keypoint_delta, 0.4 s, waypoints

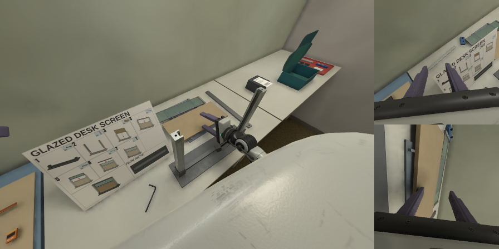R 91 505 451, -52 35 78, -20 -94 29, 70. L -449 224 163, -7 75 66, 99 0 10, 50. Base. Head -28 50. Camera 583, 0 77 64, 100 0 0

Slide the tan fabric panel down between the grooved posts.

R511506485499501499499501499 L500500500 B500500500
